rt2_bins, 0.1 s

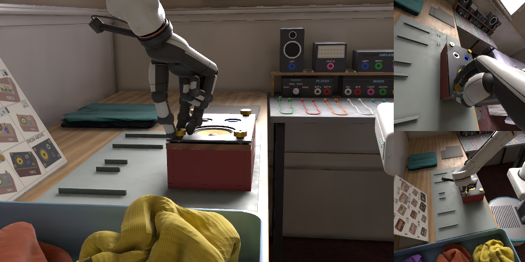R 574 109 137, 0 1 -100, -36 -93 -1, 24, tips 21 44 176, 34 90 178, 9 89 177, -14 61 79, -32 59 72. Base. Camera 257 999 347, 29 -93 -23, -96 -29 -2

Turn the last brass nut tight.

0 128 128 128 128 128 169 207 128 128 128 128 128 128 128 128 128 128 127 128 128 127 128 128 128 128
